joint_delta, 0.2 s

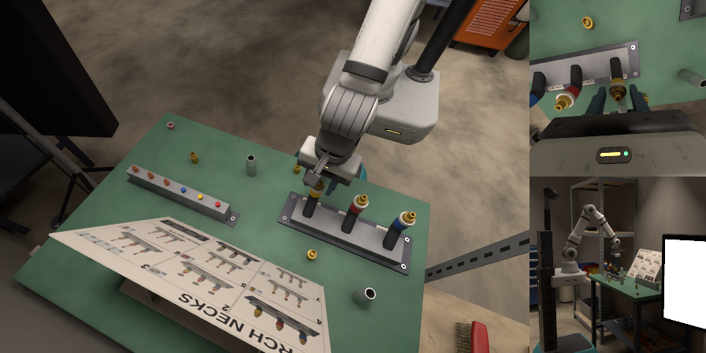R joints 6 21 123 -1 36 1, 481 -46 124, -1 0 -100, -11 -99 1, 43. Torso joints 515. Base. Camera 795 -57 609, -50 -19 -84, -38 93 1

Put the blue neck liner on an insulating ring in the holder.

R501478494500528498501
